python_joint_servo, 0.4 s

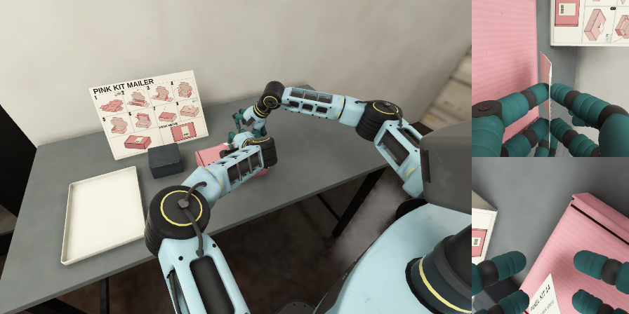R joints 89 41 -88 73 -100 65 20, 672 -227 139, 46 12 -88, -85 -22 -47, 33, tips 19 -25 109, 19 25 110, -19 25 109, -19 -25 109. L joints 101 -2 -108 80 -138 59 90, 611 -134 176, 82 -23 -53, 51 -14 85, 0, tips 19 6 130, 19 -7 130, -19 -7 131, -19 6 131. Torso joints 640. Base. Camera 138 239 701, 56 -44 -70, -62 -78 0
right.servo_j([1.560, 0.708, -1.530, 1.275, -1.748, 1.131, 0.342])
right.gripper.move(0.033)
right.move_thumb(0.019, -0.025, 0.109)
right.move_index(0.019, 0.025, 0.110)
right.move_middle(-0.019, 0.025, 0.109)
right.move_ring(-0.019, -0.025, 0.109)
left.servo_j([1.755, -0.035, -1.882, 1.393, -2.410, 1.026, 1.569])
left.gripper.move(0.000)
left.move_thumb(0.019, 0.006, 0.130)
left.move_index(0.019, -0.007, 0.130)
left.move_middle(-0.019, -0.007, 0.131)
left.move_ring(-0.019, 0.006, 0.131)
torso.move(0.640)
base.move(0.000, 0.000, 0.000)

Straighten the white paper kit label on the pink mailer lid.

right.servo_j([1.559, 0.705, -1.530, 1.271, -1.748, 1.129, 0.342])
right.gripper.move(0.034)
right.move_index(0.019, 0.025, 0.109)
right.move_middle(-0.019, 0.025, 0.110)
right.move_ring(-0.019, -0.025, 0.110)
left.servo_j([1.727, -0.048, -1.898, 1.360, -2.433, 1.004, 1.576])
left.move_thumb(0.019, 0.005, 0.130)
left.move_index(0.019, -0.002, 0.128)
left.move_middle(-0.019, -0.003, 0.129)
left.move_ring(-0.019, 0.002, 0.129)
